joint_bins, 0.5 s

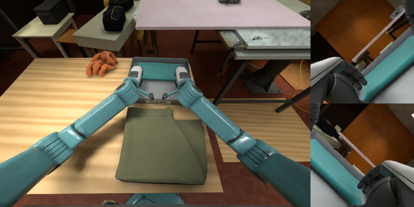R joints 44 17 -44 98 -21 -61 56, 664 -112 764, 53 -2 -85, 85 -3 53, 36, tips 15 21 124, 21 73 125, 4 72 125. L joints 49 16 -50 94 -19 -59 59, 671 77 763, 53 -2 -85, -85 3 -53, 36, tips 15 -21 125, 21 -72 125, 4 -73 125. Torso joints 169. Base. Head 0 55. Camera 203 0 1209, 57 0 -82, 0 -100 0

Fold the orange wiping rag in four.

128 130 129 142 134 115 121 96 128 128 128 128 128 128 128 128 128 131 132 127 142 138 114 123 97 128 128 128 128 128 128 128 128 128 128 128 128 128 128 128
